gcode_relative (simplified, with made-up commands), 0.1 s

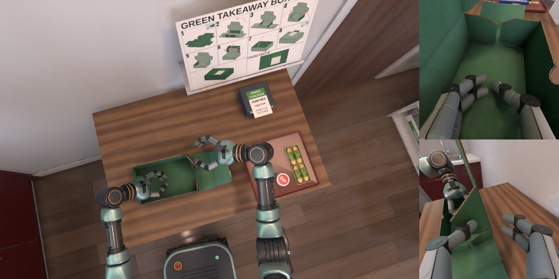R 657 -137 157, 25 84 -48, 96 -29 0, 44, tips 0 -30 145, 12 31 146, -12 30 146. L 596 23 24, 14 -70 -70, -98 -18 -2, 6, tips 0 13 145, 12 -12 147, -12 -8 144. Base. Camera 491 -146 1147, 21 -4 -98, -20 -98 0

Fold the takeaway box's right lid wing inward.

T1 G91 G1 X-1.0 Y9.0 Z1.6 A-0.6 B0.3 C1.5 S48.1
T1 M100 (thumb) 0.0 -1.1 -0.7
T2 G91 G1 X0.0 Y0.0 Z0.0 A0.0 B0.0 C0.0 S12.4
T2 M100 (middle) 0.0 -1.0 0.6
